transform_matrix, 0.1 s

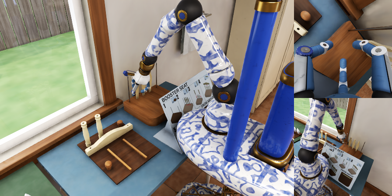R 557 24 190, 42 -1 -91, 26 -96 13, 50, tips 0 -33 147, 28 16 147, -28 17 146. Base. Camera -248 779 867, 58 -60 -55, -73 -68 -3
matrix: 0.869 0.263 0.420 0.557 0.292 -0.956 -0.005 0.024 0.400 0.127 -0.908 0.190; gripper: 0.050; thumb: 0.000 -0.033 0.147; index: 0.028 0.016 0.147; middle: -0.028 0.017 0.146
base: 0.000 0.000 0.000

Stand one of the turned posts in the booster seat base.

matrix: 0.844 0.418 0.335 0.564 0.418 -0.905 0.077 0.076 0.335 0.075 -0.939 0.203; index: 0.028 0.017 0.146
